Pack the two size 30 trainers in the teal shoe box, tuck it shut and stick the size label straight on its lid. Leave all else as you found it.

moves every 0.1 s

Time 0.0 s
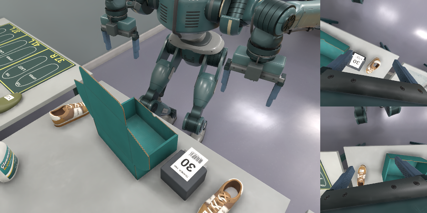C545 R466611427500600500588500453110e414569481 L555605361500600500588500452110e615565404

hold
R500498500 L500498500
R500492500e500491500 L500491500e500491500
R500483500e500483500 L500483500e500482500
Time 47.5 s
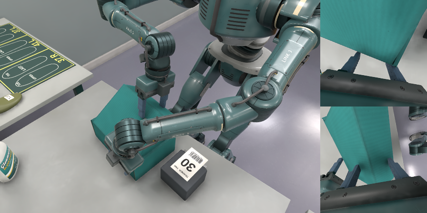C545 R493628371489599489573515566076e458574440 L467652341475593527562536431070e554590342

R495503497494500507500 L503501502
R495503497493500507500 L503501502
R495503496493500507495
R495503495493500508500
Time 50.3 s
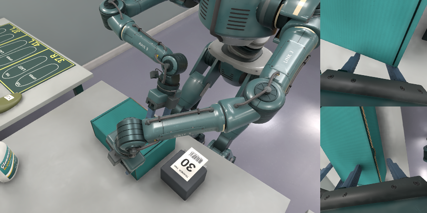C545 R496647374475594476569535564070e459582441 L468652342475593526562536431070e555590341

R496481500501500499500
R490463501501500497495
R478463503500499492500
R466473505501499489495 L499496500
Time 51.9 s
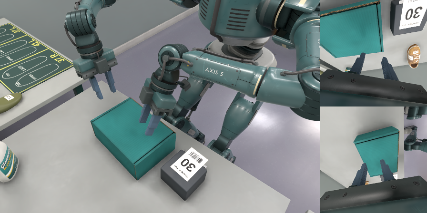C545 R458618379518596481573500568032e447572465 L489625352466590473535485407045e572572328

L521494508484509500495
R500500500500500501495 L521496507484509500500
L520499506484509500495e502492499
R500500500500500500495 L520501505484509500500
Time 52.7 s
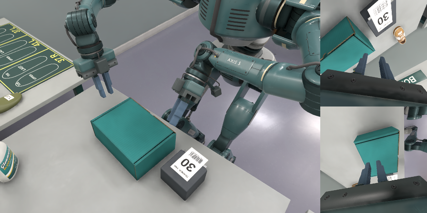C545 R458618379518597481573500568012e447572465 L507626356452568444510440420032e575568327

L520511500484508501500
R500500500500500500497 L521513500483509501500e497505501
L521515499483509500500
L519516498484509500500
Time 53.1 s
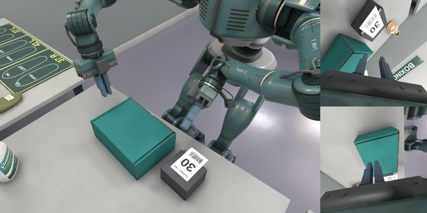C545 R458618379518597481573500568007e447572465 L516632356443551436500422437032e574571328

L520517497484509500500e505521500
L520517497483509500500e512529499
L520518497483509501500e517530498
R500501500500500500503 L520518497484509501500e518529501
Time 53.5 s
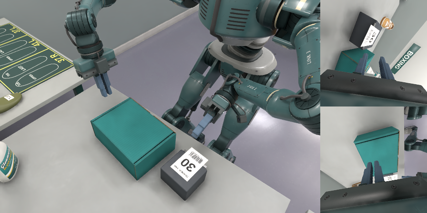C545 R458618379518597481573500568007e447572465 L525640355433534434493409459032e578582327

R500501500500500500503 L521517497484508501500e521526500
R500500500500500500497 L520517498483509501500e523525501
L520518498483509501500e527524502
L519517498485508500500e530521503
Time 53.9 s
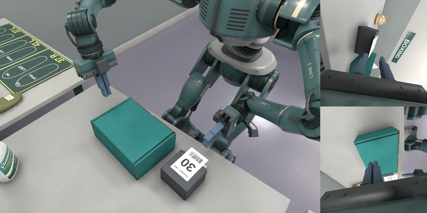C545 R458618379518597481573500568002e447572465 L535648354425517437491402485032e589594328

L512510499491505500500e521512502
hold
hold
L499499500500500500500
hold
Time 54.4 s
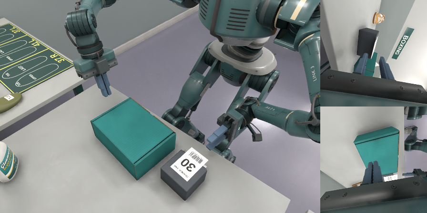C545 R458619379518597481573500568002e447572465 L536649353423514438490401490032e594597329

hold
L492502492e507499499
L485503485e512497498
L485502484e513497498
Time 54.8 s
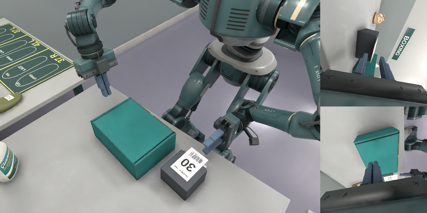C545 R458618379518597481573500568002e447572465 L532650349423514438490401490032e596596328

L486501488500501500500e512499499
R500500500 L487501490e511501500
L489500491e509501500
L493500494e506501500
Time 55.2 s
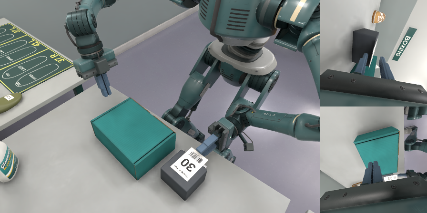C545 R458619379518597481573500568002e447572465 L527650345422514439490401490032e601596328

hold
hold
L501500501500500500468
hold
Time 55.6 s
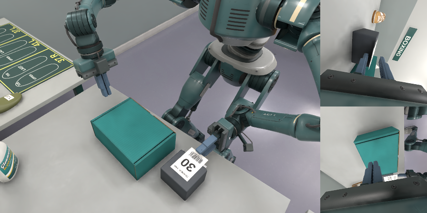C545 R458618379518597481573500568002e447572465 L527651345422514439490401490026e602596328

L500500500
hold
hold
hold
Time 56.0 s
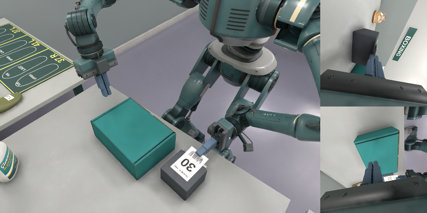C545 R458618379518597481573500568002e447572465 L527651345422514439490401490000e602596328

L500498500
L500491500e508498500
L501482501e517496499
L503474503e523495500
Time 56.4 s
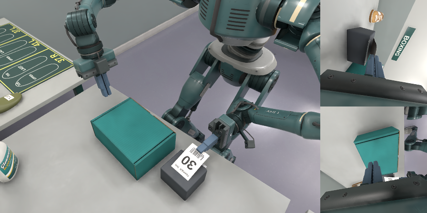C545 R458619379518597481573500568002e447572465 L527645345422514438490401490000e605595328

L504469504e528495501
L505466506e527495502
L506466506e519491500
L504478503
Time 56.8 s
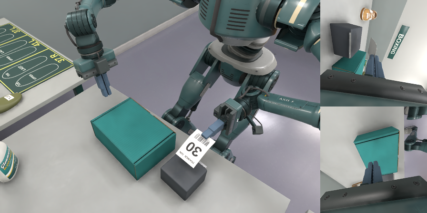C545 R458618379518597481573500568002e447572465 L529631347422514439490401490000e616592328

hold
hold
hold
L480501511
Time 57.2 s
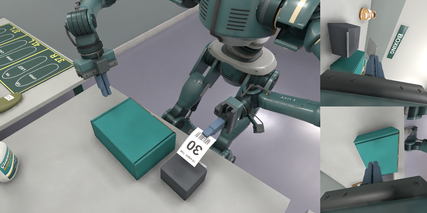C545 R459618379518597481573500568002e447572465 L529630348423514438490401490000e617592328

L460502522
L453503526500500499500e442523505
L455503525501501499500e445518510
L455502525501501499500e450516514
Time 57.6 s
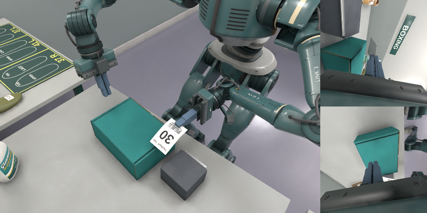C545 R458618379518597481573500568002e447572465 L508631359422515439489401489000e593601331

R501502498 L455503525e452515518
R508510489 L454503525501501499500e455513520
R515519479 L455504524e459511522
R518523474 L460508522e464510523
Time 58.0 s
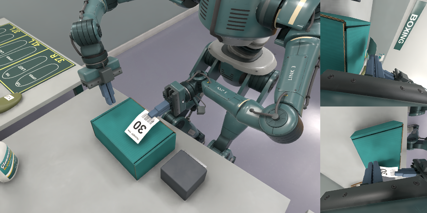C545 R463624372518597481573500568002e449574460 L488633370422516440488401489000e573607339

R518524475500499500500 L466514520501501499500e472510522
R516525477 L482520513e486511516
R514526479 L498522507e498510510
R509526487 L503515502
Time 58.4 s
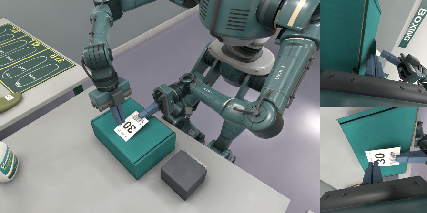C545 R470635363518597481572500569002e454579449 L482641375422517440487402488000e566612347

R504524495
R501515499 L500501500500500500500
R500505500
hold
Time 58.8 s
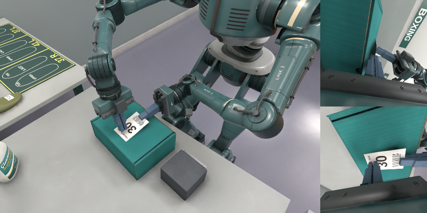C545 R470641362518597481572500569002e455583448 L482642375422517440488401488000e566612347

hold
R500500500
R500502500
R500504500
R500505500
